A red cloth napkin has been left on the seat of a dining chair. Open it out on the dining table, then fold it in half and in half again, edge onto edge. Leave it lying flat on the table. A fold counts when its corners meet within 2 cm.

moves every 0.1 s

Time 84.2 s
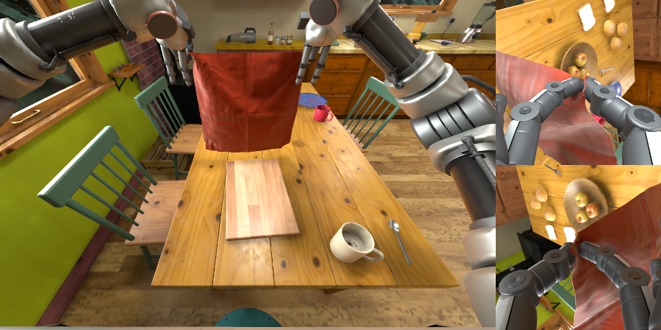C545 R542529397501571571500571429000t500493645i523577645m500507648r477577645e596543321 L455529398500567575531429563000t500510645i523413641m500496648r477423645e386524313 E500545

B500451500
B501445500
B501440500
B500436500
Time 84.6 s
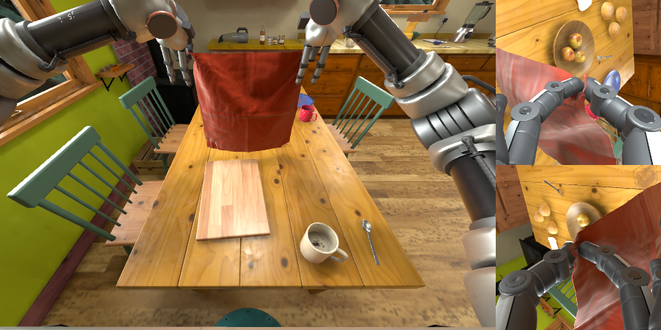C545 R542529397501571571500571429000t500493645i523577645m500507648r477577646e595543321 L454529398500567574531429563000t500510645i523413641m500496648r477423645e384524312 E500545

B500433500
B500432501
L500500500 B500433501
B500435500
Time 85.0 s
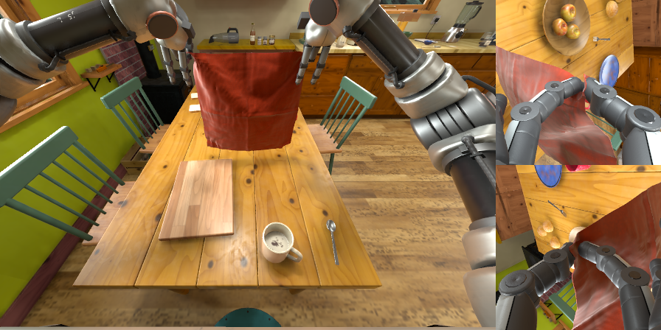C545 R542529397500571571500571429000t500493645i523577645m500507648r477577645e594543321 L454529398500567575531429563000t500510645i523413641m500496648r477423645e384524313 E500545

B500438500
B500443500
B500450500
B500457500
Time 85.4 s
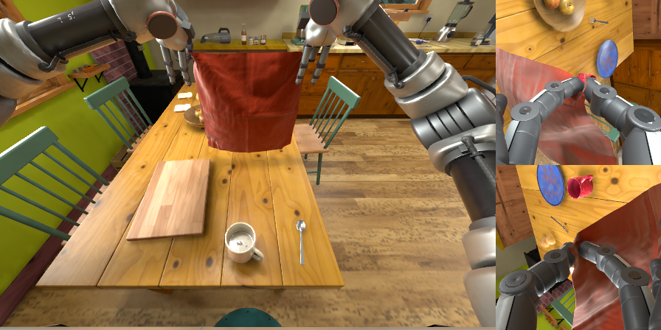C545 R542529397500571571499571429000t500493645i523577645m500507648r477577645e595543321 L454529398500567575531429563000t500510645i523413641m500496648r477423645e384524313 E500545

B500465500
B500474500
B500483500
hold
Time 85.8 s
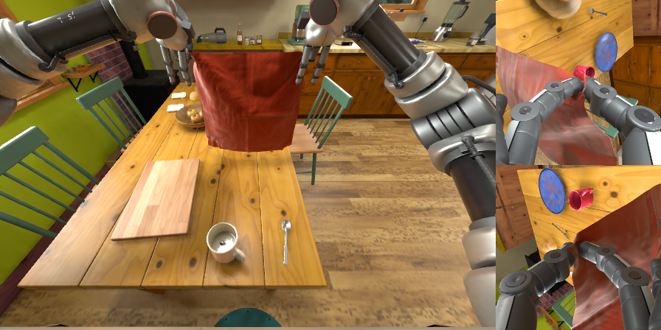C545 R542529397500571571499571429000t500493645i523577645m500507648r477577646e597543321 L454529398500567575531429563000t500510645i523413641m500496648r477423645e386524313 E500545

R497500500500500499500
hold
hold
hold
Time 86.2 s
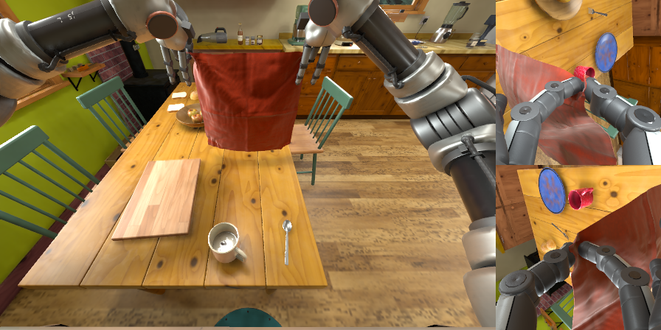C545 R542529397501571571500571429000t500493645i523577645m500507648r477577645e598543321 L454529398500567575531429563000t500510645i523413641m500496648r477423645e388524313 E500545

hold
hold
hold
hold
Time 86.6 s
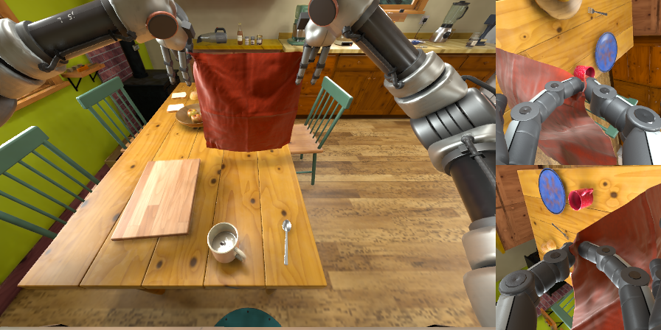C545 R542529397501571571500571429000t500493645i523577645m500507648r477577646e598543321 L454529398500567575531429563000t500510645i523413641m500496648r477423645e387524313 E500545

hold
hold
hold
hold
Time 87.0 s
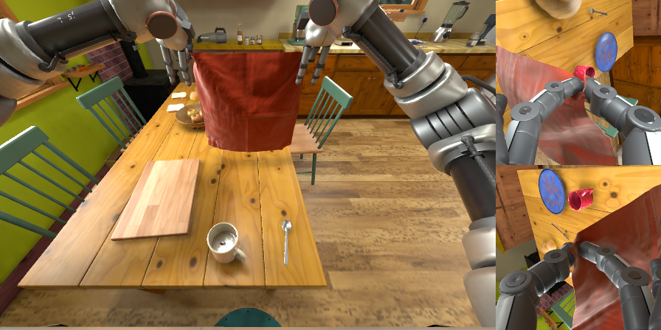C545 R542529397501571571500571429000t500493645i523577645m500507648r477577646e598543321 L454529398500567575531429563000t500510645i523413641m500496648r477423645e387524313 E500545

hold
hold
hold
hold
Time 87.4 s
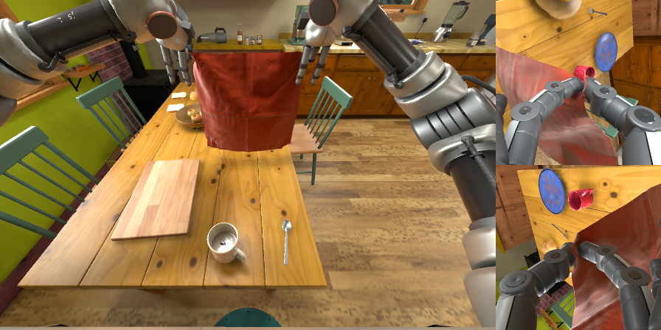C545 R542529397501571571500571429000t500493645i523577645m500507648r477577646e598543321 L454529398500567575531429563000t500510645i523413641m500496648r477423645e387524313 E500545

hold
hold
hold
hold
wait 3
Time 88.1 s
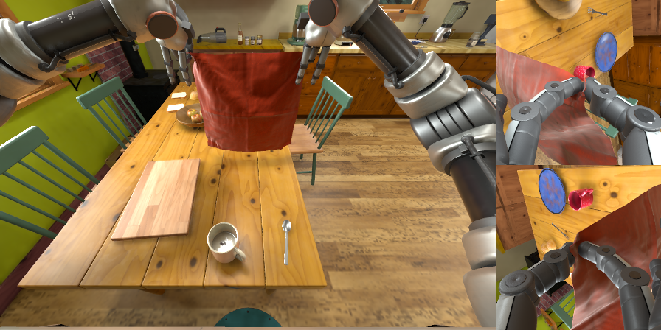C545 R542529397501571571500571429000t500493645i523577645m500507648r477577645e598543321 L454529398500567575531429563000t500510645i523413641m500496648r477423645e387524313 E500545

R501503510 L501504509500499499500
R501506522500499499500 L501508521499498498500
R501510536500498498500 L502513533498498497500
R502513545501497498500 L503517540498497497500
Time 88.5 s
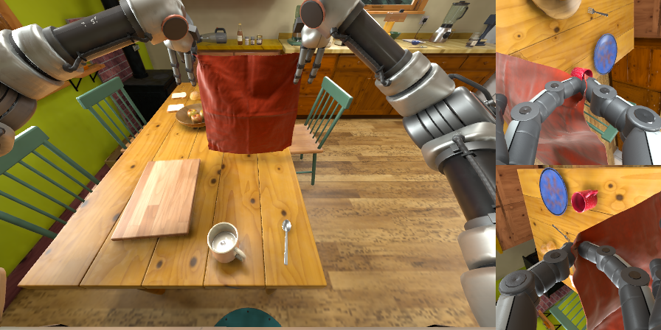C545 R543532406501571570502570429000t500493645i523577645m500507648r477577646e595543323 L455532406500568573528429565000t500510645i523413641m500496648r477423645e392526316 E500545

R503514549502497498500 L504523539497496496500
R503515547501498497500 L505528530496497496500
R503523532498498498500 L504531506494498498500
R503531512496499498500 L502532483492499499500
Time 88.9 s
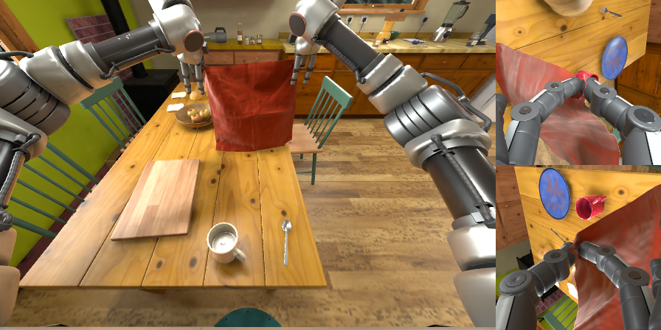C545 R544540424500572569507569428000t500493645i523577646m500507648r477577646e587543325 L457544417500573568522434571000t500510645i523413641m500496648r477423645e399531320 E500545

R504533490494500499500 L503531471492500500500
R505532475492500500500 L504530469492501500500e485507495
R505532469491500501500 L504531469491501500500
R504533468491501501500 L504531469490501500500
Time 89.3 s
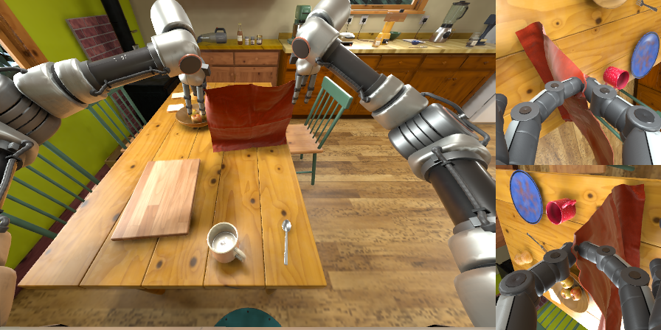C545 R546556415500580560507560420000t500493645i523577646m500507648r477577646e593551324 L458560402501582557522444580000t500510645i523413641m500496648r477423645e393535319 E500545

R503533468490501500500 L503531470490501500500
R503532468490500500500 L503531470491500501500
R503532468490500500500 L503530470491500501500
R504532468490501500500 L503530469491501500500
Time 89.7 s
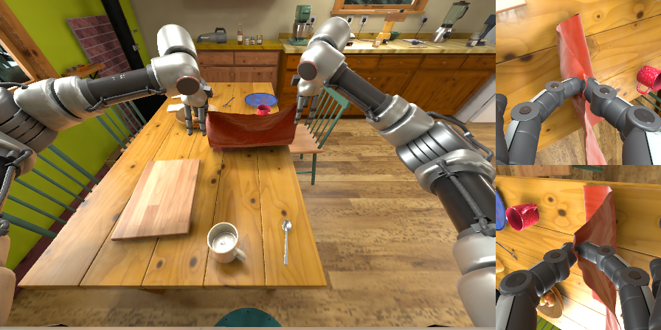C545 R547569402501586550507550414000t500493645i523577646m500507648r477577646e601559320 L460572390500588548523453585000t500510645i523413641m500496648r477423645e389540318 E500545

R503532468490501500500 L503531470490501500500
R503532468490500500500e519506490 L503531470490500500500
R504532468490500501500e523500488 L504531470491500500500
R504532468490500501500e522497488 L504530469491501500500
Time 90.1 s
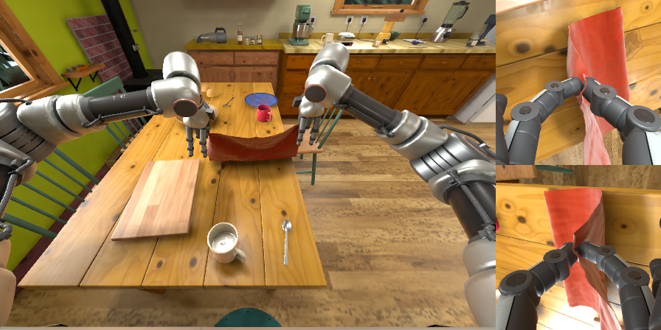C545 R549585386501593537505536407000t500493645i523577646m500507648r477577646e609563316 L461587375501594534524467591000t500510645i523413641m500496648r477423645e385545316 E500545

R503533467490501500500e518502489 L503530469491501500500
R503532468490501500500 L503531470491501500500
R504532468490500500500 L503532470491501501500
R504532469490500501500 L503531470491500501500
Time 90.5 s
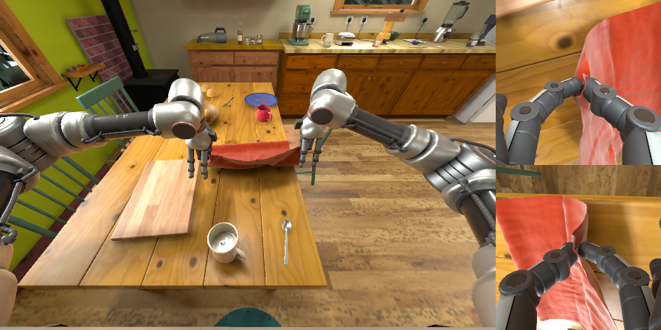C545 R550597373501597525505525403000t500493645i523577646m500507648r477577646e616567311 L462599363501597523525477594000t500510645i523413641m500496648r477423645e384551315 E500545

R504532469490501501500 L504531470490500500500e498510499
R503532468490501500500 L504531470490501500500
R503533468490500500500 L503530470491501500500
R503532469491500500500 L503530470491501500500
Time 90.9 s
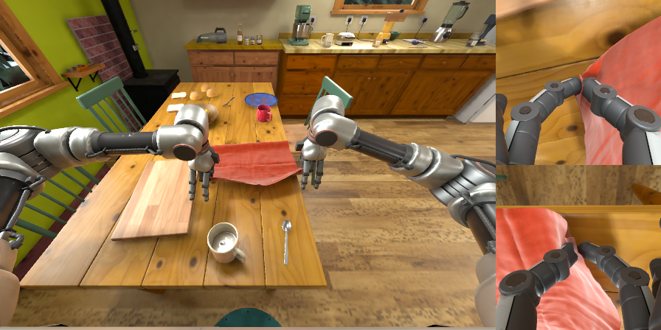C545 R552613357500600509504509401000t500493645i523577646m500507648r477577646e621573306 L464615347500600508526492596000t500511646i523413641m500496648r477423645e383557315 E500545

R504530470491501500500 L503528471492500500500
R504528471492501500500 L503526473493500500500
R503524474495500501500 L502522476
R502519478 L502517479
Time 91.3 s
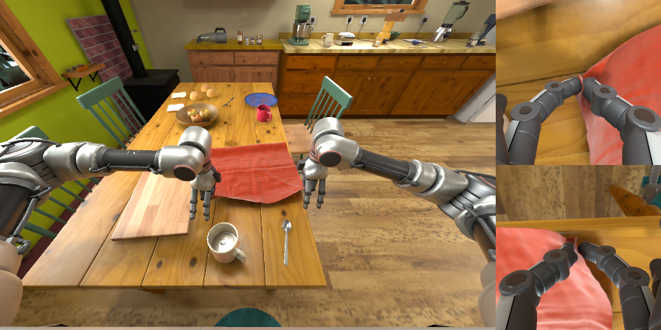C545 R553625345500600501503501400000t500493645i523577646m500507648r477577646e625579301 L465625336500600501526499597000t500510646i523413641m500496648r477423645e382563314 E500545

R502516479499500500500 L503515480
R502515480 L503515481499500500500
R502514482 L502513483
R502511486 L501510486
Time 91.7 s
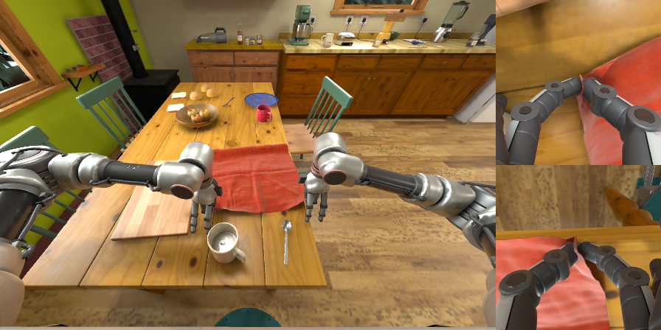C545 R554631337500600500503500400000t500493645i523577646m500507648r477577646e628582296 L466631328500600500526500597000t500511646i523413641m500496648r477423645e381568313 E500545

R501506492 L500506492
hold
R500500500
hold
hold
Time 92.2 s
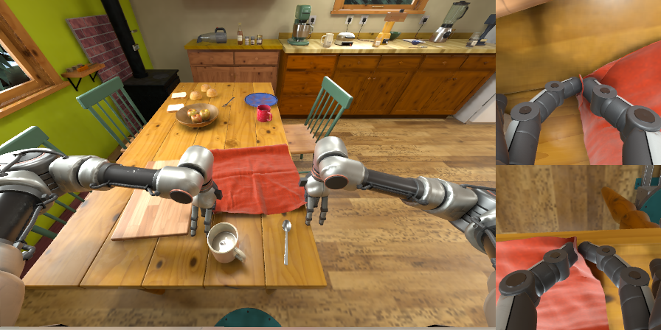C545 R554632335500600500503500400000t500493645i523577646m500507648r477577646e629583295 L466632327500600500526500597000t500511646i523413641m500496648r477423645e381569313 E500545

hold
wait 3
R502501499 L499500497500503500500
R504501497 L498501494501506500500
R504501495 L497501493501507500500
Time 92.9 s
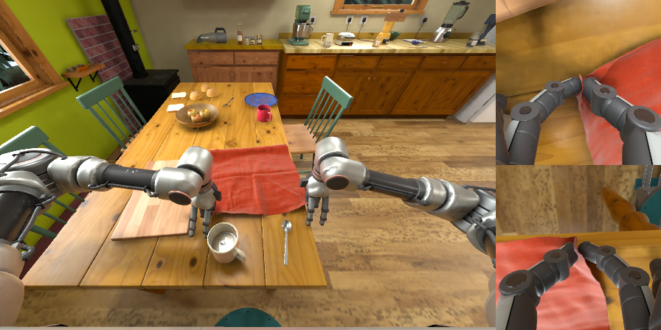C545 R554632335500600500503500400000t500493645i523577646m500507648r477577646e630583294 L466632326500600500529500596000t500510646i523413641m500496648r477423645e381569312 E500545

R503501494 L496501493500507500500
L497501494499505500500
R501501498m500458469 L498500496500503500500m500540470r500499500
R501500496t500518489i500507496m500469480r500507496 L499500496t500481489i500496497m500529480r500493497
